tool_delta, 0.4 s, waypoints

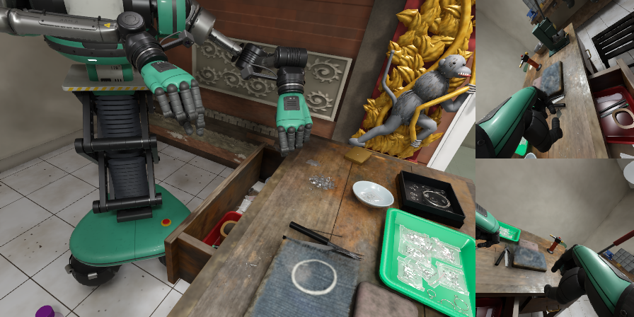R -63 222 446, 33 91 -24, 55 -39 -74, 17, tips 15 21 124, 15 64 126, 6 43 75, -10 40 66, -21 39 60. L 138 314 537, 14 99 0, 7 -1 100, 1, tips 18 -34 106, 18 -57 108, 6 -44 67, -10 -42 60, -21 -40 55. Camera 461, 5 53 84, 100 -8 0

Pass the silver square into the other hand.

R557518527479510481489t500507500i500498500m500500499r500500499l500501500 L510454474507524522499t500497499i501503499m500500500r500500500l500500499
